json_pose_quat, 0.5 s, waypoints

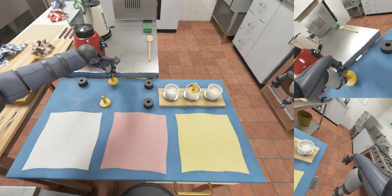R 460 -501 1032, 0 0 -100, 96 -26 0, 86, tips 15 -4 125, 24 97 126, 6 97 125, -10 40 66, -21 39 60. L 670 185 936, 0 0 -100, -98 18 -1, 6, tips 15 -35 125, 24 -56 125, 6 -57 125, -10 -41 58, -22 -41 52. Base. Head 0 52. Camera 126 0 1438, 62 0 -79, 0 -100 0
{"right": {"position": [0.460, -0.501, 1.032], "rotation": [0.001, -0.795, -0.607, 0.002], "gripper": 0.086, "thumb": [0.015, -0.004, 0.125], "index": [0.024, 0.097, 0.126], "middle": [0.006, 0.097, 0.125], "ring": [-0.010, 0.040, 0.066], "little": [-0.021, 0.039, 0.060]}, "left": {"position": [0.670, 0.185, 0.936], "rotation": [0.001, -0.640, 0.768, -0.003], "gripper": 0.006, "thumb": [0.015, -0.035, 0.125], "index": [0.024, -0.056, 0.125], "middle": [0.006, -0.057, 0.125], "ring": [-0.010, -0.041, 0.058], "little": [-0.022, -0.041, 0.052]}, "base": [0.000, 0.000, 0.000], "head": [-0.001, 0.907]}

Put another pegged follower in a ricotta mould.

{"right": {"position": [0.461, -0.501, 1.032], "rotation": [-0.002, -0.792, -0.610, -0.001], "index": [0.024, 0.097, 0.125], "ring": [-0.010, 0.040, 0.065]}, "left": {"position": [0.650, 0.135, 0.996], "rotation": [0.000, -0.641, 0.768, -0.003], "gripper": 0.000, "thumb": [0.016, -0.044, 0.122], "index": [0.023, -0.052, 0.124], "middle": [0.006, -0.053, 0.124], "ring": [-0.011, -0.042, 0.057], "little": [-0.021, -0.041, 0.051]}, "base": [0.000, 0.000, -0.001], "head": [-0.001, 0.904]}
